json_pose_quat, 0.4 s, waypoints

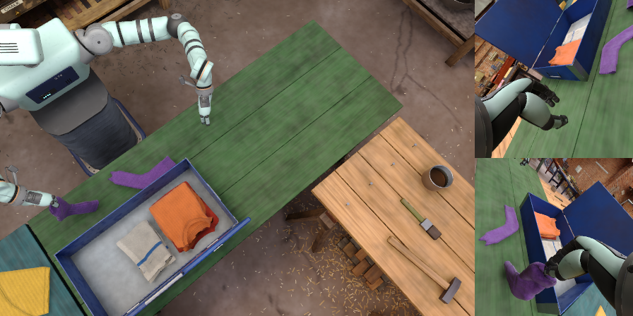R 530 -224 256, 1 1 -100, 77 64 2, 0, tips 12 32 105, 17 41 105, 3 39 106. L 573 373 193, 0 0 -100, -85 52 0, 28, tips 13 -19 104, 18 -60 106, 4 -60 106. Base. Camera 1084 82 1470, -23 21 -95, 63 77 2
{"right": {"position": [0.530, -0.224, 0.256], "rotation": [0.004, 0.426, 0.905, 0.008], "gripper": 0.000, "thumb": [0.012, 0.032, 0.105], "index": [0.017, 0.041, 0.105], "middle": [0.003, 0.039, 0.106]}, "left": {"position": [0.573, 0.373, 0.193], "rotation": [0.000, 0.489, -0.872, -0.002], "gripper": 0.028, "thumb": [0.013, -0.019, 0.104], "index": [0.018, -0.060, 0.106], "middle": [0.004, -0.060, 0.106]}, "base": [0.000, 0.000, 0.000]}

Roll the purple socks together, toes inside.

{"right": {"position": [0.536, -0.183, 0.298], "rotation": [0.004, 0.424, 0.906, 0.009], "thumb": [0.016, 0.055, 0.094], "index": [0.016, 0.026, 0.098], "middle": [0.004, 0.032, 0.101]}, "left": {"position": [0.572, 0.372, 0.193], "rotation": [0.000, 0.493, -0.870, 0.001], "gripper": 0.029, "index": [0.017, -0.060, 0.106]}}
